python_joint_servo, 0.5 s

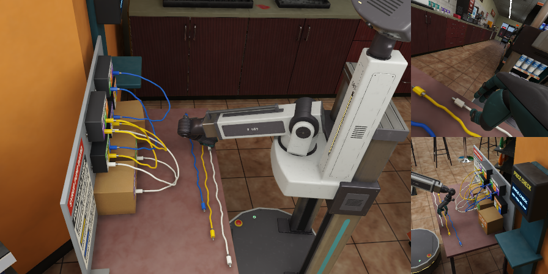R joints 13 69 40 -32 -101 162, 418 -211 844, 0 -32 -95, -97 -23 8, 23, tips 15 29 122, 24 67 123, 6 67 123, -9 31 79, -18 32 70. Torso joints 707. Base. Camera 446 1151 2095, -1 -75 -66, -100 -4 6
arm.servo_j([0.225, 1.204, 0.040, -0.551, -1.769, 2.835])
arm.gripper.move(0.023)
arm.move_thumb(0.015, 0.029, 0.122)
arm.move_index(0.024, 0.067, 0.123)
arm.move_middle(0.006, 0.067, 0.123)
arm.move_ring(-0.009, 0.031, 0.079)
arm.move_little(-0.018, 0.032, 0.070)
torso.move(0.707)
base.move(0.000, 0.000, 0.000)

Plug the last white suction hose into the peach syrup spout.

arm.servo_j([0.246, 1.126, 0.057, -0.553, -1.783, 2.919])
arm.move_thumb(0.015, 0.028, 0.122)
arm.move_ring(-0.009, 0.032, 0.078)
arm.move_little(-0.018, 0.033, 0.070)
